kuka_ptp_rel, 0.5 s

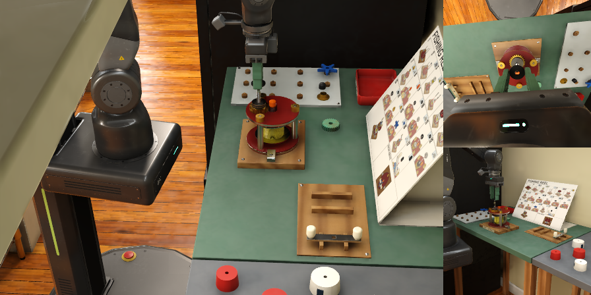R joints -23 10 106 0 64 13, 391 66 183, 1 0 -100, -17 99 -1, 33. Torso joints 464. Base. Camera 729 -1367 1041, -24 78 -58, 96 26 -4

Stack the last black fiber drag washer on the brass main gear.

PTP_REL {A1 0.06, A2 2.13, A3 2.20, A4 -0.02, A5 -4.32, A6 -0.03}
GRIP(0.0)
